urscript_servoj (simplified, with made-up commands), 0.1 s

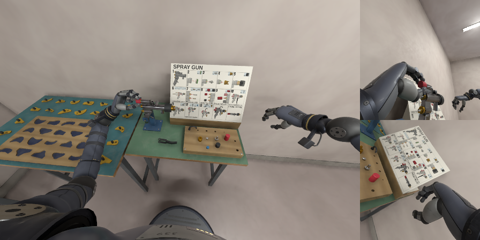R joints 52 85 -62 111 85 -24 -18, 546 -363 972, 41 1 -91, 72 60 33, 30, tips 15 24 125, 24 69 126, 6 69 125, -10 40 66, -22 39 59. L joints 19 26 7 77 144 -76 -52, 531 252 1049, 4 -100 1, -48 -3 -88, 12, tips 17 -33 124, 24 -61 125, 6 -59 125, -10 -41 58, -21 -40 52. Torso joints 683. Base. Camera 129 8 1394, 67 8 -74, 12 -99 0
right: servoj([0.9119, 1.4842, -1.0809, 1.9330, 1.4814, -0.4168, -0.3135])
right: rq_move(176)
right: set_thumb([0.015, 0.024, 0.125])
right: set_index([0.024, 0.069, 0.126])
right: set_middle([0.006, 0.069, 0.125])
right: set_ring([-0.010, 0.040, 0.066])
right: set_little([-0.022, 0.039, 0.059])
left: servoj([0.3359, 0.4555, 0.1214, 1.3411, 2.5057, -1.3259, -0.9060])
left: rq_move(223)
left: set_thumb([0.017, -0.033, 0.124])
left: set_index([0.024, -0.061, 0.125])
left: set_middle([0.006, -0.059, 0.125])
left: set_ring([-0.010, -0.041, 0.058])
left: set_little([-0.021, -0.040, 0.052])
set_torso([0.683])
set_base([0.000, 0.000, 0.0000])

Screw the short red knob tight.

right: servoj([0.9128, 1.4821, -1.0805, 1.9329, 1.4781, -0.4191, -0.3105])
right: rq_move(175)
right: set_index([0.023, 0.070, 0.126])
right: set_little([-0.021, 0.039, 0.060])
left: servoj([0.3593, 0.4449, 0.1236, 1.3025, 2.5101, -1.3697, -0.9428])
left: rq_move(255)
left: set_thumb([0.016, -0.049, 0.118])
left: set_index([0.023, -0.053, 0.123])
left: set_middle([0.006, -0.050, 0.121])
left: set_ring([-0.011, -0.042, 0.057])
left: set_little([-0.021, -0.041, 0.052])
set_base([0.000, 0.000, 0.0002])
